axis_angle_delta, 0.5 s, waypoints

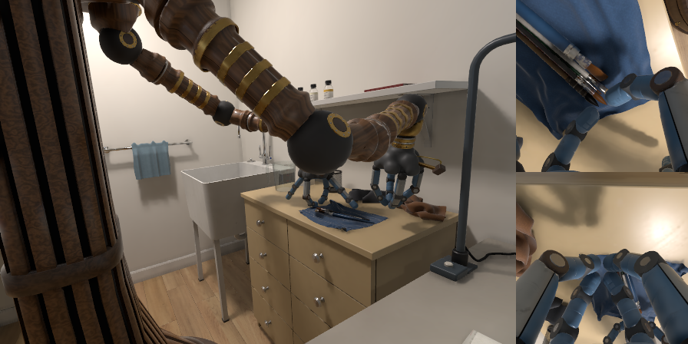R 736 -304 229, 7 21 -98, -70 70 10, 12, tips 0 -16 179, 16 0 179, 0 16 179, -16 0 179. L 658 -59 175, 1 -5 -100, -97 -25 0, 17, tips 0 19 163, 145 0 158, 0 -18 163, -145 0 158. Base. Camera 0 -781 494, 48 86 -18, 86 -50 -7

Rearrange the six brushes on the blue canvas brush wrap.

right position: 0.0 0.0 0.0; gripper: 1.2; thumb: 0.0 0.0 0.0; index: 0.0 0.0 0.0; middle: 0.0 0.0 0.0; ring: 0.0 0.0 0.0
left position: 0.0 0.3 2.1; rotation: 0.30 -0.03 -0.95 1.1; gripper: 1.8; thumb: 0.0 0.0 0.0; index: 0.0 0.0 0.0; middle: 0.0 0.0 0.0; ring: -0.1 0.0 -0.1
base: 0.0 0.0 0.0
